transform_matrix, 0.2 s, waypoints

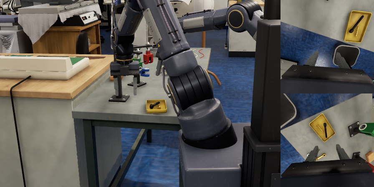R 524 263 134, 16 23 -96, 47 84 28, 60. L 391 422 107, -3 0 -100, 4 -100 0, 60. Camera -963 304 543, 95 4 -31, 3 -100 -3
right matrix: -0.867 0.473 0.157 0.524 0.497 0.836 0.232 0.263 -0.021 0.279 -0.960 0.134; gripper: 0.060
left matrix: 0.999 0.042 -0.031 0.391 0.042 -0.999 -0.004 0.422 -0.031 0.002 -1.000 0.107; gripper: 0.060

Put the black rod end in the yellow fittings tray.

done
